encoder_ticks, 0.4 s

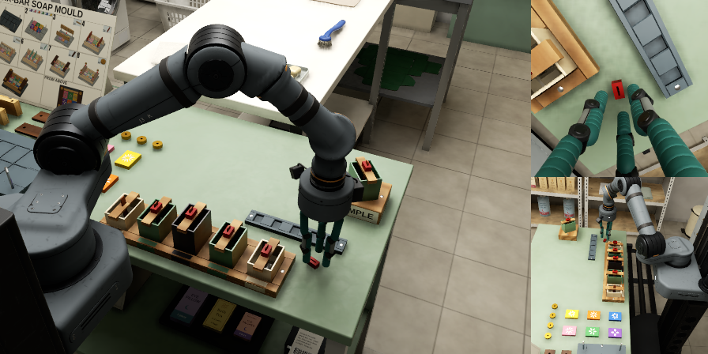R joints -21 84 51 83 -14 53 1, 403 -335 38, 0 0 -100, 98 18 0, 31. Torso joints 791. Base. Camera -326 -527 847, 71 31 -63, 42 -91 3
1812,3008,2630,2993,1892,2655,2064,31,791,0,0,2048

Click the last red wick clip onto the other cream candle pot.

1804,3011,2662,2992,1896,2616,2087,31,791,0,0,2048
